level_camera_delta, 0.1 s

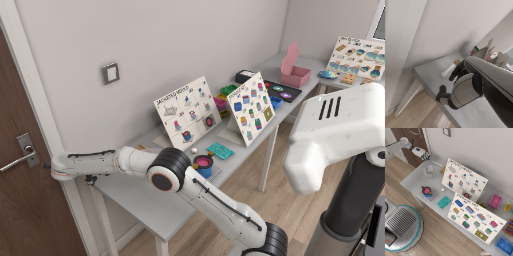R -397 842 849, 6 98 17, 28 -18 94, 11, tips 43 50 158, 23 104 164, 8 61 117, -14 56 98, -30 55 86. Base. Camera 879, 0 56 83, 100 -1 0

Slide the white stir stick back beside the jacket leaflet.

R500500500500500500531t551570466i509589483m497623549r491595563l484550556
